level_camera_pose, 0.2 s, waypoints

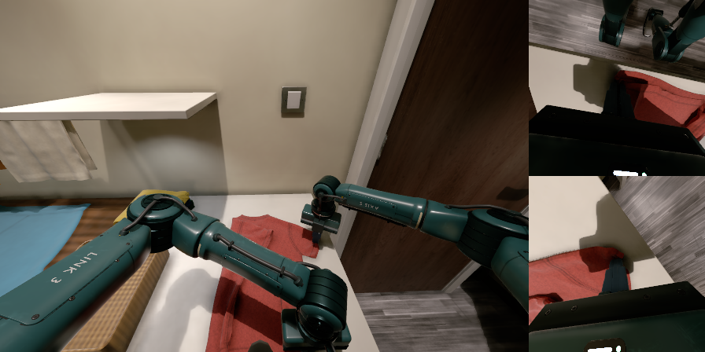R 175 494 400, 0 100 -1, 90 0 -44, 0. L 89 494 128, 1 100 1, -100 1 -1, 3. Base. Head -1 31. Camera 508, 0 52 85, 100 0 0
R544623350500600499590500456000 L522623282501600501400501499003 B500500500 E500500

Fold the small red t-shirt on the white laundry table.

R543624350500600499590500456000 L521624282501600500400501499004
